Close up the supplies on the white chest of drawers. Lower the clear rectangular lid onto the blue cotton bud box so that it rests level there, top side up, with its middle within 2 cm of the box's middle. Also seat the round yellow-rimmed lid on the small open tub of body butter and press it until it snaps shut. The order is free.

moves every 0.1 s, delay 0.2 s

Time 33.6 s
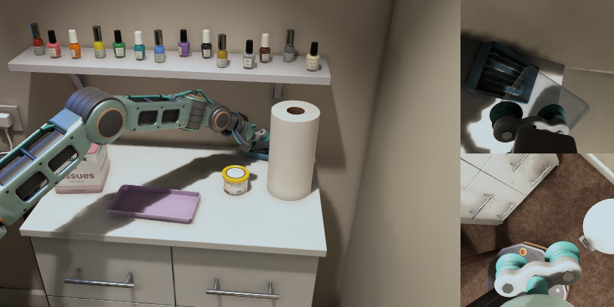C532 R482644329506588547581523446040e440581241 L525662531569560541570430484000e437607456

L501502503
L501504502
L500507500
L499505496500499501500
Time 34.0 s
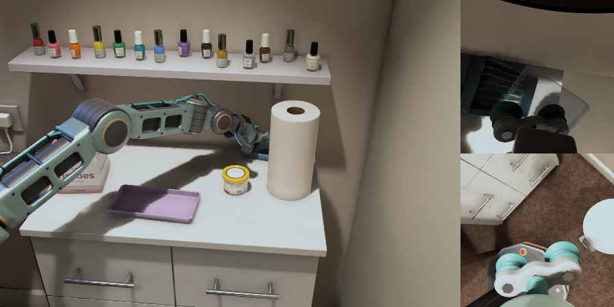C532 R482644329506588547581523446040e440581241 L527664533570559541569430483000e438611457

L496502492499498504500
L494502490497497506500
L493502488496497507500
L492503487496497508500
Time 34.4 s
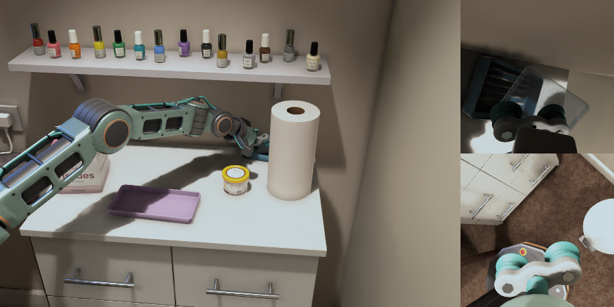C532 R482644329506588547581523446040e440581241 L526666531566562541573433486000e439608455

L493503487496498508500
L494503490497498507500
L495502492498498505500
L497499496499499503500
